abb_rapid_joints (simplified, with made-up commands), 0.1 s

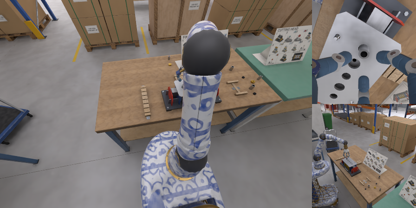R joints -5 21 -28 100 11 62 -27, 486 -134 195, 1 0 -100, 100 0 1, 42, tips 0 -29 146, 25 15 147, -25 14 147. Torso joints 523. Base. Camera 8 140 714, 54 -10 -83, -18 -98 0
MoveAbsJ [-4.8,20.9,-28.0,99.7,11.1,61.6,-27.2], v10, fine, tool0;
g_MoveTo 41.9;
Set_thumb [0.0,-28.8,146.2];
Set_index [25.3,14.5,146.7];
Set_middle [-25.2,14.1,146.6];
Set_torso [522.6];
Set_base [0.0,0.0,0.0];

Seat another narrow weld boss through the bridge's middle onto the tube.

MoveAbsJ [-4.5,21.2,-28.0,99.5,11.3,61.6,-27.5], v80, fine, tool0;
g_MoveTo 42.0;
Set_thumb [0.0,-29.2,146.2];
Set_index [25.4,14.7,146.6];
Set_middle [-25.4,14.1,146.6];
Set_base [14.5,-19.5,0.1];
